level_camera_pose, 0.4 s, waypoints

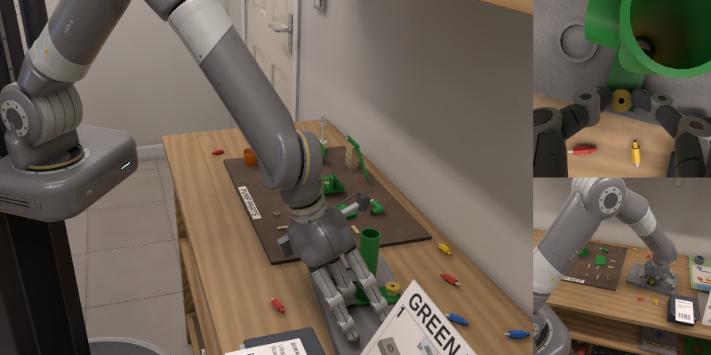R 122 613 776, 32 94 11, 35 -1 -93, 19, tips 0 -23 174, 30 107 170, 0 19 177, -30 106 170. Camera 675, 0 46 89, 100 0 0
R531653444532594511535499407019t500500500i500500500m500500500r500500500

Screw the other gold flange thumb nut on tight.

R530653443532594511535499406024t500496501i500504498m500501500r500505498
